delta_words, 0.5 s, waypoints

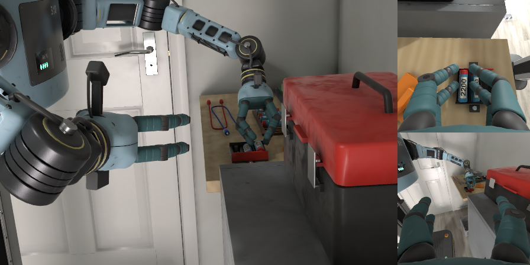R -98 208 683, 26 19 95, 96 5 -28, 112, tips 19 -66 131, 19 66 131, -19 66 131, -19 -66 131. L 119 393 1185, 1 79 -61, -100 0 -2, 16, tips 19 16 131, 19 -16 131, -19 -17 131, -19 19 132. Base. Camera 444, -2 30 95, 100 6 0

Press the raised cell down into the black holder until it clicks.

L up 1 tipaway 0 close 16t500491500i500511500m500509500r500490500 B500500500
